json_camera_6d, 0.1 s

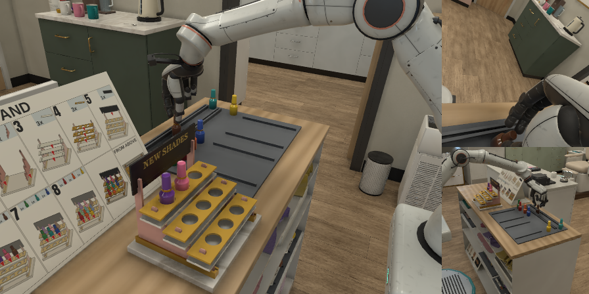R -136 -101 1043, -4 87 49, -40 -46 79, 21, tips 22 45 177, 34 87 178, 9 88 178, -14 57 93, -30 55 84. Base. Camera 509, 4 -87 -49
{"arm": {"position": [-0.136, -0.101, 1.043], "rotation": [-0.915, 0.169, -0.367, -0.402, -0.461, 0.791], "gripper": 0.021, "thumb": [0.022, 0.045, 0.177], "index": [0.034, 0.087, 0.178], "middle": [0.009, 0.088, 0.178], "ring": [-0.014, 0.057, 0.093], "little": [-0.030, 0.055, 0.084]}, "base": [0.000, 0.000, 0.000]}

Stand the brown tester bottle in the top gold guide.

{"arm": {"position": [-0.137, -0.098, 1.045], "rotation": [-0.914, 0.162, -0.371, -0.402, -0.462, 0.790], "gripper": 0.021, "thumb": [0.021, 0.045, 0.177], "index": [0.034, 0.087, 0.178], "middle": [0.009, 0.088, 0.178], "ring": [-0.014, 0.058, 0.093], "little": [-0.030, 0.056, 0.084]}, "base": [0.000, 0.000, 0.000]}
